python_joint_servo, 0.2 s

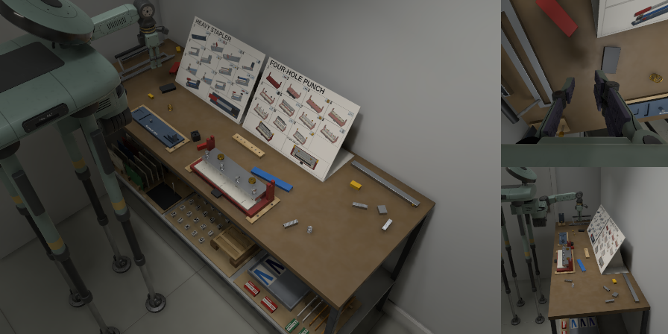R joints -91 103 79 102 74 98 0, 606 302 114, 0 -1 -100, -23 -97 1, 34. Torso joints 617. Base. Camera -245 -1169 1201, 48 49 -73, 72 -70 0
arm.servo_j([-1.593, 1.798, 1.381, 1.778, 1.300, 1.707, 0.007])
arm.gripper.move(0.034)
torso.move(0.617)
base.move(0.000, 0.000, 0.000)

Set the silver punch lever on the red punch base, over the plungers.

arm.servo_j([-1.563, 1.787, 1.427, 1.614, 1.347, 1.699, 0.056])
